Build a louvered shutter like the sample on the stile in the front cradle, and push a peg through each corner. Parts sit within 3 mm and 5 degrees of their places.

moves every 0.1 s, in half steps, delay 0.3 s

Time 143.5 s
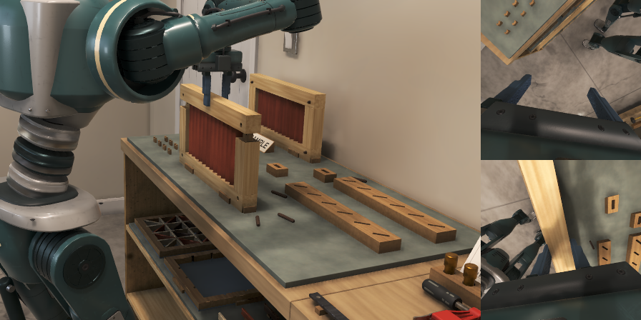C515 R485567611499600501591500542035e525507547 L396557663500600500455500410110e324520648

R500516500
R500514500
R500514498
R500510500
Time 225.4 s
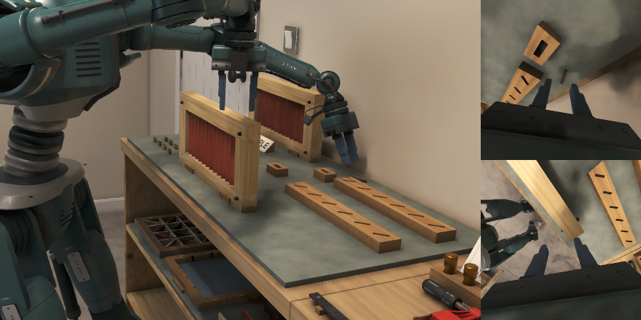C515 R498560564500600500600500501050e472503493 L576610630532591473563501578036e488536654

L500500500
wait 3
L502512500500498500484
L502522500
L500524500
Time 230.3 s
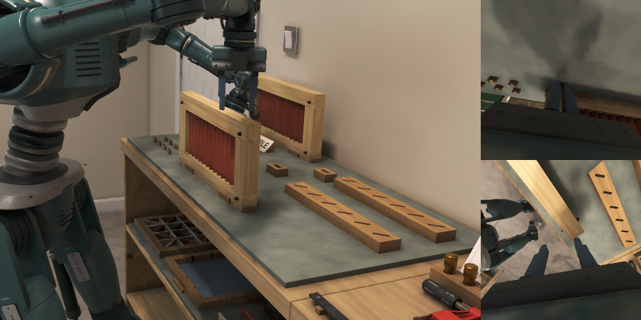C515 R498560564500600500600500501050e472503493 L483611660462591482541499409006e439528690

hold
L488504496499500504500
L477506493499500506500
L480504495
hold
L496500497
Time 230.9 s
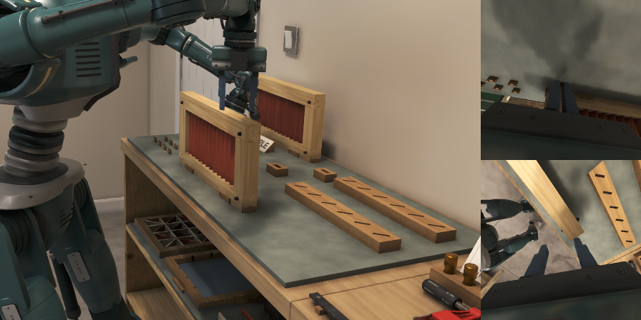C515 R498560564500600500600500501050e472503493 L481612659460590482541500409006e439528690

hold
L498500500
L496500499
hold
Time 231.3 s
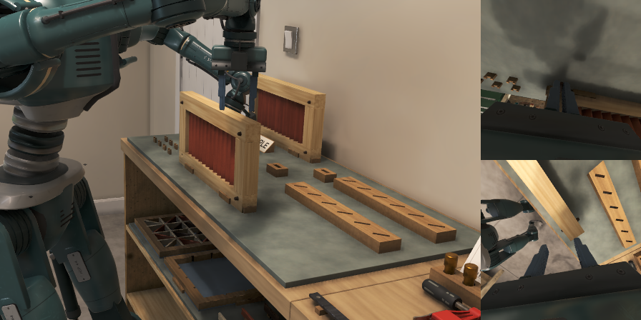C515 R498560564500600500600500501050e472503493 L479612659459589481542500409006e438528690

L498500500
L496500497
L494500497
L494500497
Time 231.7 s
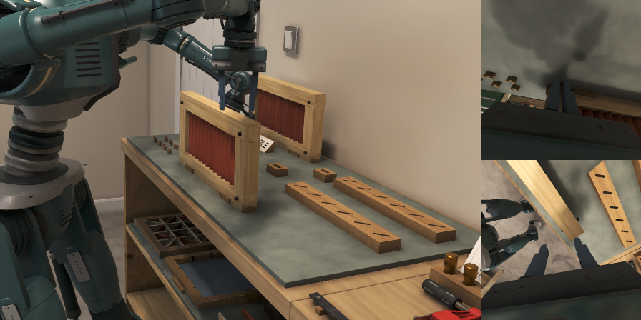C515 R498560564500600500600500501050e472503493 L479612659459589481542500409006e438528691

L492500497
L492500497
hold
hold
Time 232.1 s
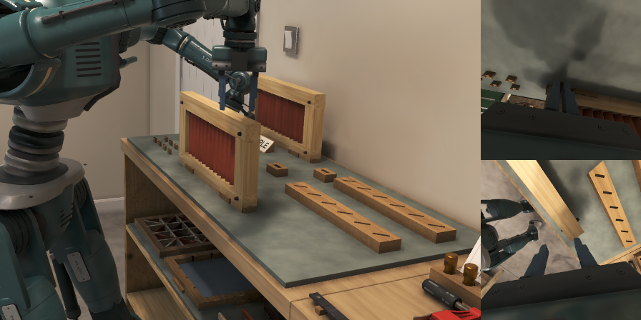C515 R498560564500600500600500501050e472503493 L478612658460590482542500409006e437528691

L489500494
L481500491
L477500491500500500500
L475500488
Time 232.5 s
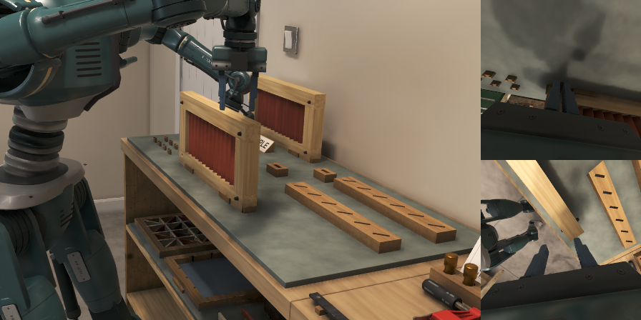C515 R498560564500600500600500501050e472503493 L478612658460590482542500409006e437527691

L473500488500500502500
L473500488
L477502491
hold
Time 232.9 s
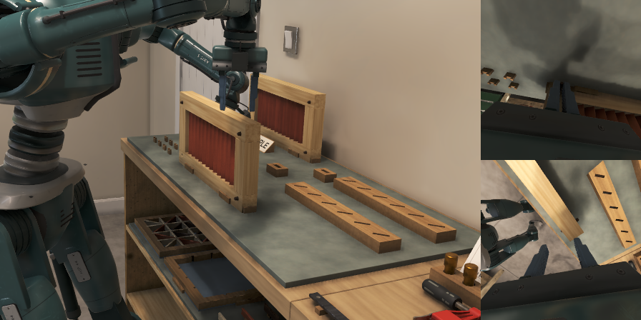C515 R499560564500600500600500501050e472503493 L475612657463591482542500409006e434527691

hold
hold
L494500497500500502510
L498500500500500500500
L504500501
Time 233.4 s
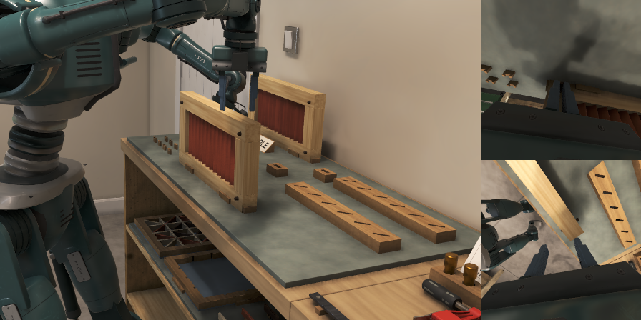C515 R498560564500600500600500501050e472503493 L474612656463591482542500409006e433526691

hold
hold
hold
hold
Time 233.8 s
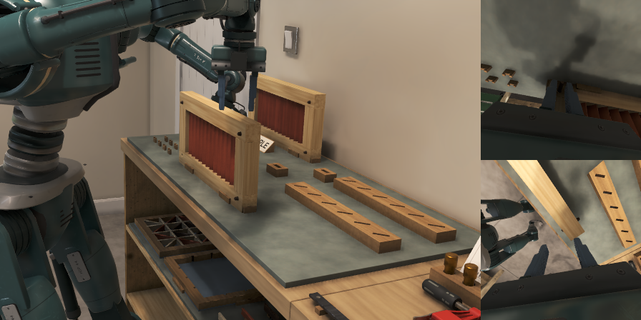C515 R498560564500600500600500501050e472503493 L474612656463591482542500409016e433526691

hold
L511502506
L525506512
L529506512
L529506512500500502500
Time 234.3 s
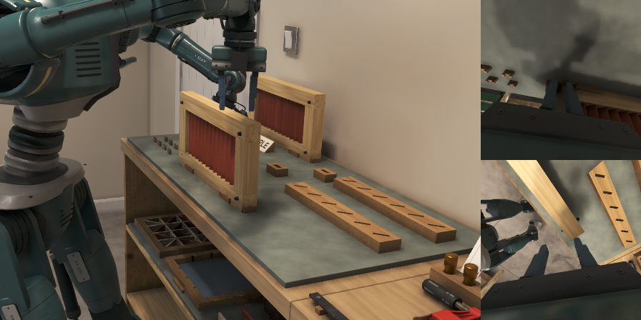C515 R498560564500600500600500501050e472503493 L474612656463591482542500409016e434527691

L526506514
L523504511
L513502506
hold
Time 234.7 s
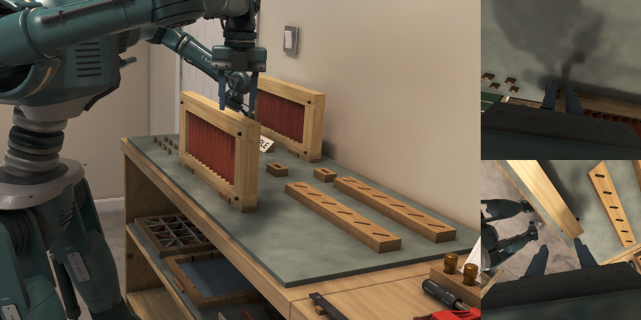C515 R498560564500600500600500501050e472503493 L481613659462591482542500409016e439528690

hold
L500500500500500500483
hold
hold
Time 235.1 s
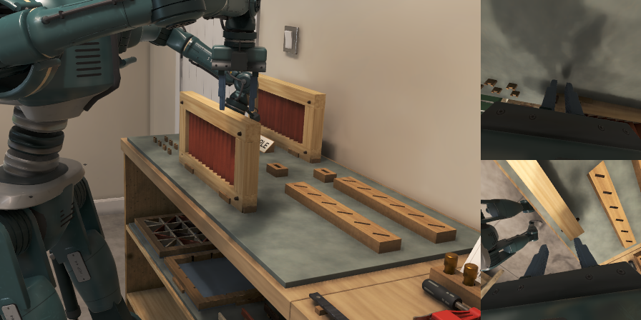C515 R498560564500600500600500501050e472503493 L483614660462591482542500409016e440528690

hold
L498500500
L489500494
L477502491
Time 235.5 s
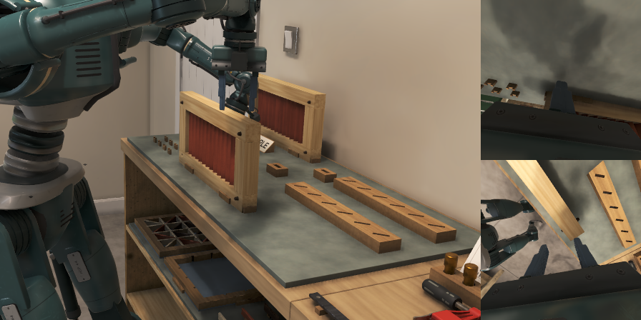C515 R498560564500600500600500501050e472503493 L483614660462591482542500409000e440528690

L473500488
L473500488
L473500488
L471500488
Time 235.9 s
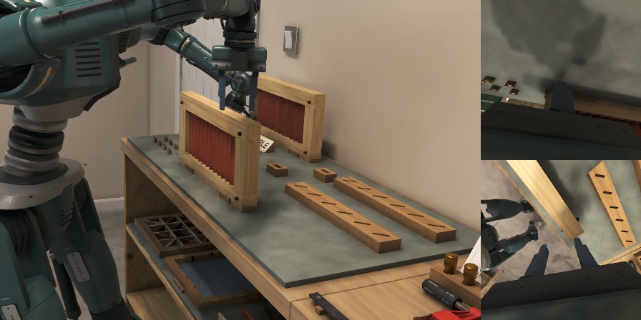C515 R498560564500600500600500501050e472503493 L479614659462591482542500409000e438528691

L466500485
L464500485
L469500488
hold
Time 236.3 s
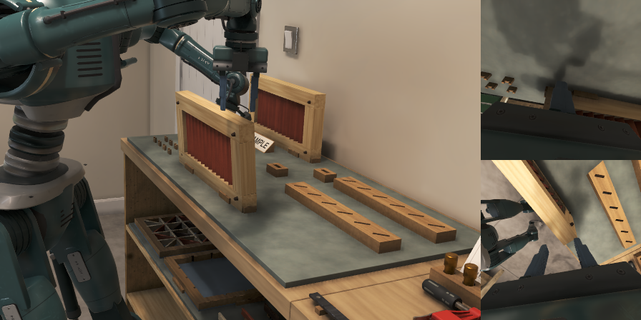C515 R499561564500600500600500501050e472503493 L476614657464592482542499409000e434527691

hold
hold
R493502521500492500484 L492498499
R486502542500482500466 L494498501
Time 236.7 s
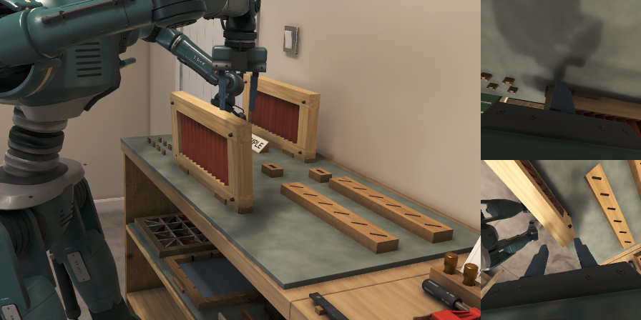C515 R498560564500600500600500501050e472503493 L473614655463591482542499409000e433526691

R482504554500476500500 L496498501
R484504556500476498465 L498498500500500502500
R484504558500476498500 L500498500
R484504558502476500500 L502498500
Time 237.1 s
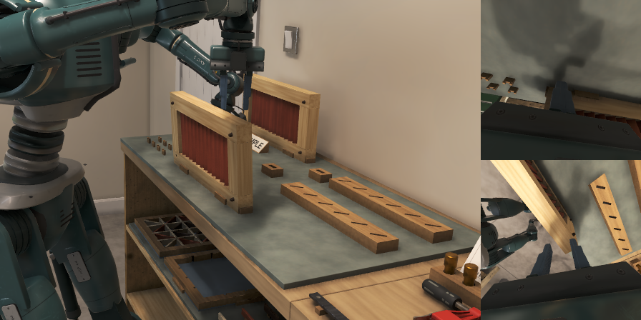C515 R496561571500600500599500513026e473504500 L473614656463591482542500409000e433526691

R483504560502476500500
R484504558500476500500 L504500501
R485504550500478498500 L506500501500498500500
R488504541500482498500 L508498501
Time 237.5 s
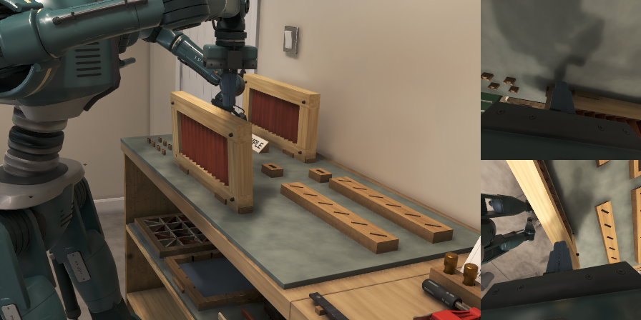C515 R492562585500600500595500531000e473506512 L473614656462591482542500409000e434526691

R495502523500490500500 L508498501
R499502508 L508500503
R500500500
hold
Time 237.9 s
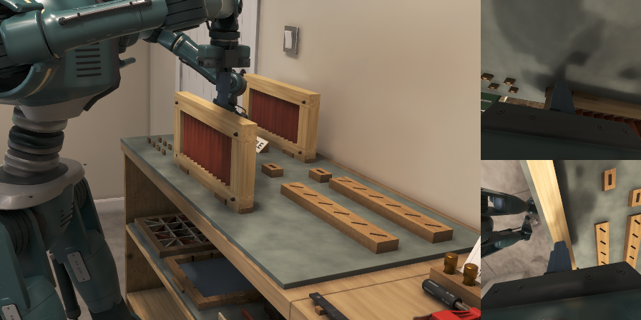C515 R490563593501600500590499543000e471507520 L475614656462591482543500410000e435527691

hold
hold
R502514498502498500500
R505528495504498501500
R505528495
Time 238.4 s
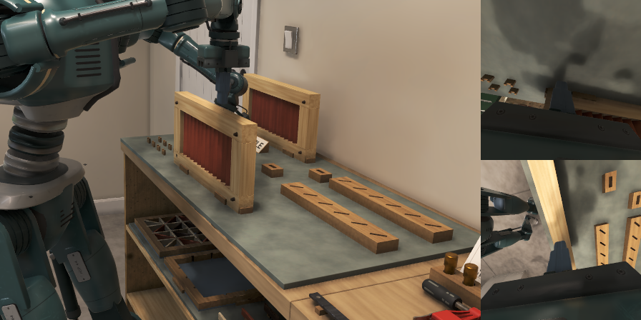C515 R490563593501600500590500543000e472507520 L475614656462591482543500410000e435527691

R500524498
R498520502 L496500499
R500528502 L492500497
L489504494
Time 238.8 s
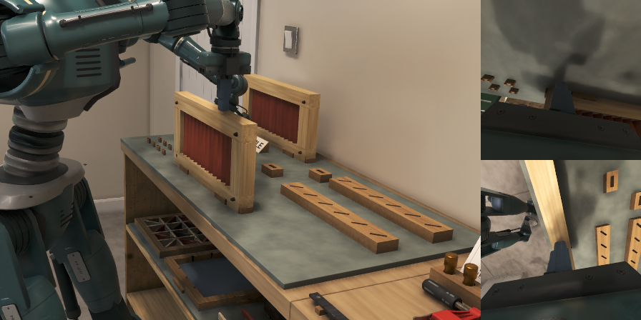C515 R490567593500600502590499544000e473510519 L476614656462591482543500410000e435527691

L487506494
L481504491
L477502489
R498528500 L472500486
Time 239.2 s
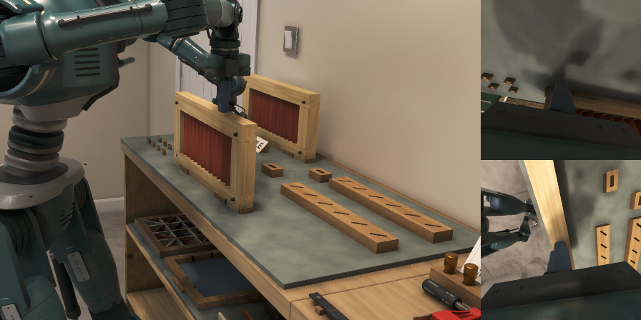C515 R491567593501600502590499544000e473510519 L474614656463591482543500410000e434526691

L468498485497500508500
L466498485
L466498485
hold
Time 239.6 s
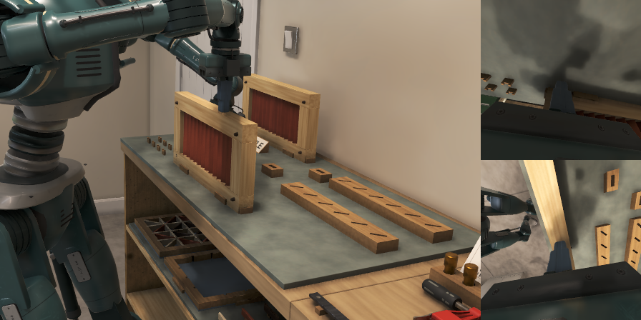C515 R491567593500600501590499544000e473510519 L473615655466592483544499410000e432526692

hold
L483496492
L494496497
L508494503
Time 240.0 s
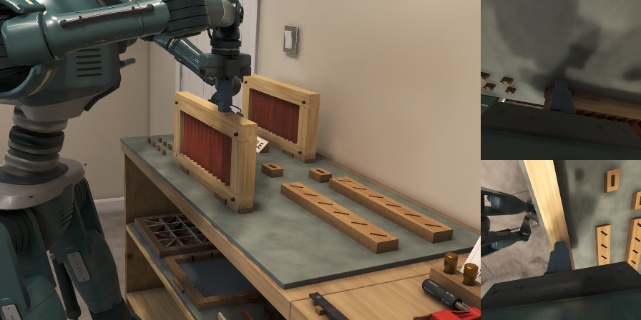C515 R491567593500600501590499544000e473510519 L473615655466593483544499410000e432525692

L519492509
L527496512
L527500512498500500500
L517500506491498491500
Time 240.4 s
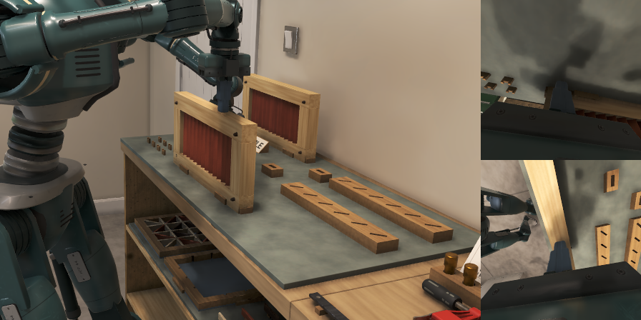C515 R490567593501600502590498544000e472510519 L473614656463591482544500410000e434526691

L508500503482494481500
L502500500477494477500
L502500500475494476500e449492507
L504500501477494477500
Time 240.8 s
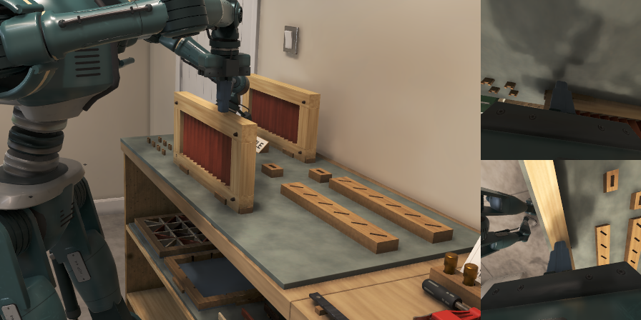C515 R490567593501600502590498544000e473510519 L478613657467592477545493411000e432526692

L504500499477494477500
L502502498477496477500
L502500498477494477500
L504500499477494477500
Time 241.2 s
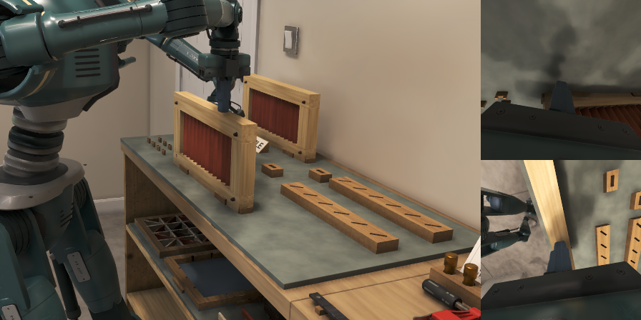C515 R490567593501600502590498544000e473510519 L478613657486590459545469416000e422524692

L504500501477494475500
L504500501477494477500e462516499
L504500501477494477500
L502502498477494477500
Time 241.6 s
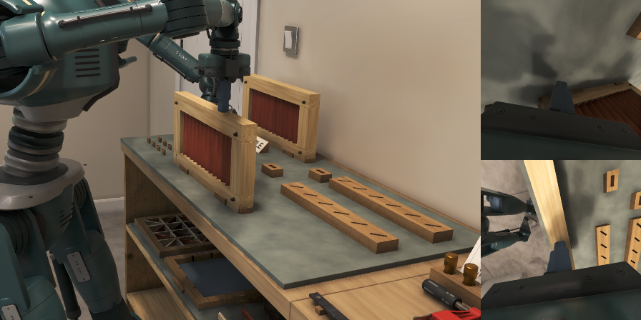C515 R490567593501600502590498544000e473510519 L478613657504583444541448425000e414524692

L502502498477494477500
L500500498477494475500
L496500497479496477500
L491500495486498486500
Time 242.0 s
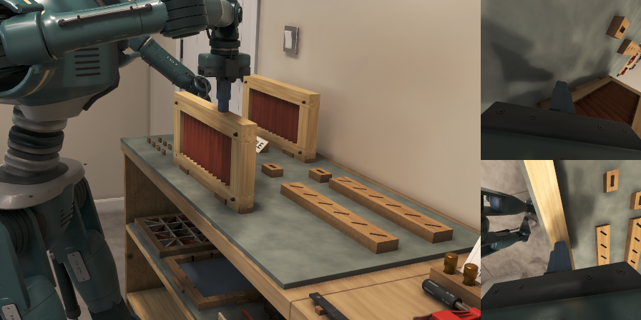C515 R490567593501600502590498544000e473510519 L478613656521570431533429438000e407529691

L489502494
L492502497
hold
hold
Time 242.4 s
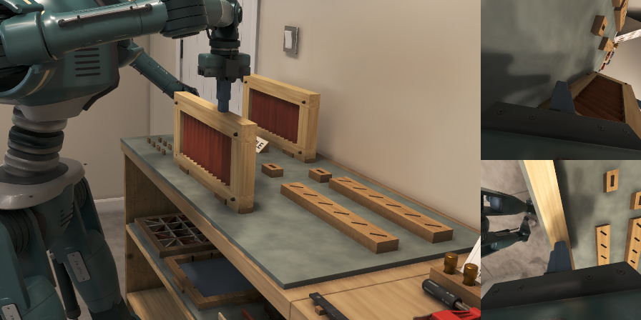C515 R490567593501600502590498544000e473510519 L477613655532557424524418448000e402533689

hold
hold
L504502501
L504504501
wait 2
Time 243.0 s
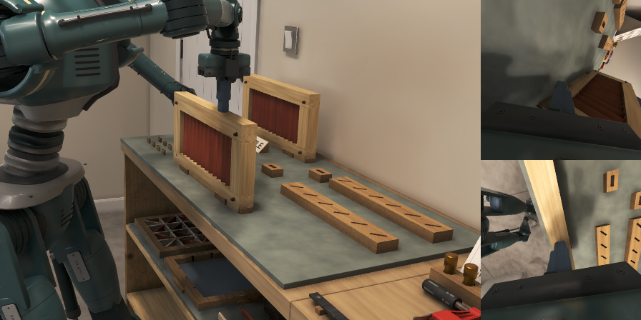C515 R490567593501600502590498544000e473510519 L476613655532557424524418448000e402533689

hold
L496504497500498502500
L491504493
L487504492502498502500
L487502492
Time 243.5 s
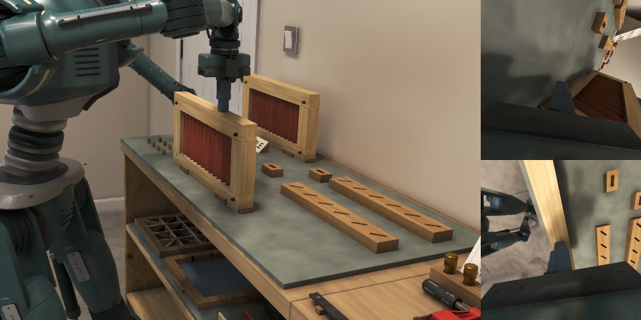C515 R490567593501600502590498544000e473510519 L476613655532557424524418448000e401533689

L489502494
L485502492
L483502490
hold
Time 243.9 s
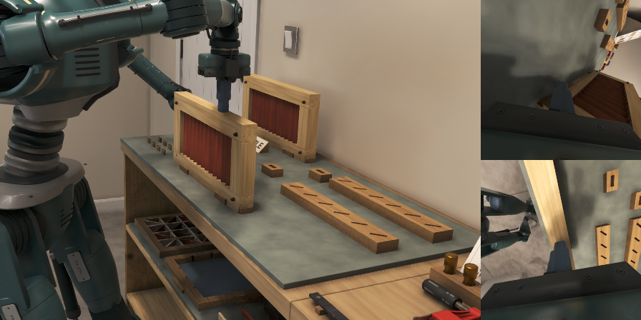C515 R490567593501600502590499544000e473510519 L474613654533558426526419448000e399532689

hold
hold
L483502492
L477502489
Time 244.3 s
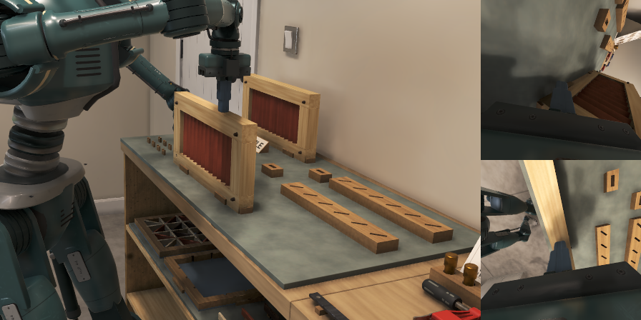C515 R490567593501600501590499544000e473510519 L473614653534558426526419448000e398532688

L476502486
L477502489
L481502489
hold
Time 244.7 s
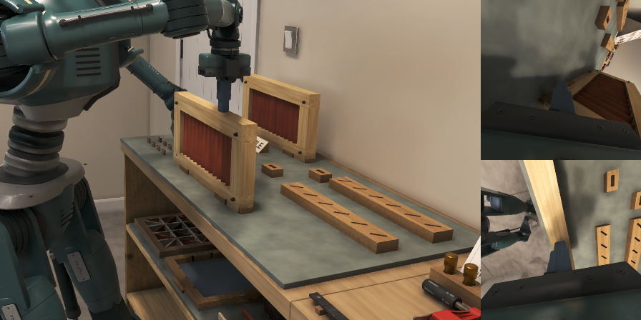C515 R490567593501600501590499544000e473510519 L472614653534558426526419448000e397532688

hold
hold
R500516502 L512500504498502502500
R500502500 L533498513500500502500e523508507
R500490500 L551484513504498501500e527504508
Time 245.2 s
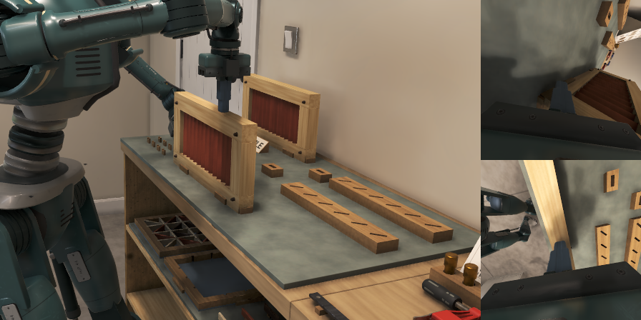C515 R490567593501600501590499544000e473510519 L471614652534558426526419448000e396531688

R500476500 L557466500506500501510
R500468500 L547444480512500504509
R499468496 L537428465519500509516
R494466473 L528422456525500512500e508444501
